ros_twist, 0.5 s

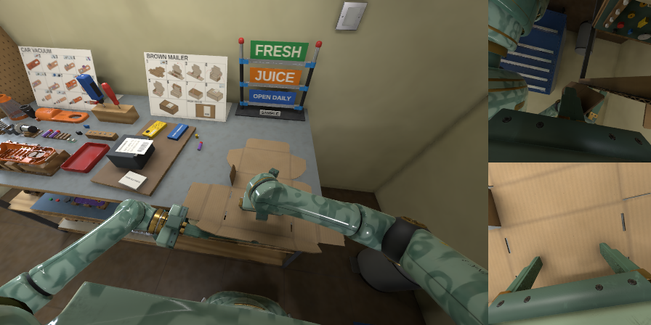R 406 -12 797, 26 0 -97, -1 -100 0, 110. L 299 150 803, -2 -94 -35, 100 -2 0, 0. Base. Head 8 50. Camera 154 11 1335, 64 9 -77, 14 -99 0

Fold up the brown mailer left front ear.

right_twist: {linear: {x: 0.000, y: 0.000, z: 0.000}, angular: {x: 0.00, y: 0.00, z: 0.00}}
right_gripper: {position: 0.110}
left_twist: {linear: {x: 0.063, y: 0.029, z: 0.016}, angular: {x: 0.08, y: 0.00, z: -0.02}}
left_gripper: {position: 0.001}
cmd_vel: {linear: {x: 0.000, y: 0.000}, angular: {z: 0.000}}
head: {pan: 0.00, tilt: 0.00}
